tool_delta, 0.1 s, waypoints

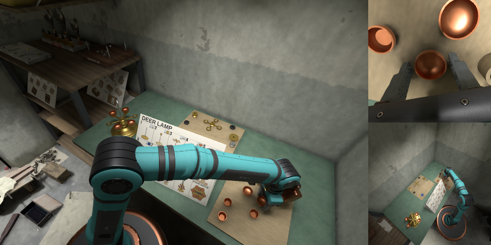R 363 770 341, 0 100 0, 0 0 100, 57. Camera 805, 2 67 74, 100 -2 0

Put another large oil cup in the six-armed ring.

R500500500500500500476
